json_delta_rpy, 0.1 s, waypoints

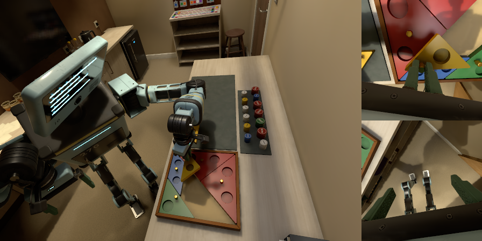R 413 -128 273, 0 0 -100, 0 -100 0, 110. L 472 274 117, -1 0 -100, 40 -92 0, 13. Base. Camera 850 71 767, -62 35 -70, 62 76 -17

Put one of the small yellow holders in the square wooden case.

{"right": {"position": {"x": -0.2, "y": -0.1, "z": 0.7}, "rotation": {"roll": 0.1, "pitch": 0.0, "yaw": 0.0}}, "left": {"position": {"x": 21.5, "y": -31.1, "z": -21.2}, "rotation": {"roll": -0.3, "pitch": -0.7, "yaw": -0.6}, "grip": 0.00}, "base": {"forward": 0.5, "left": -0.4, "turn_left": 0.0}}
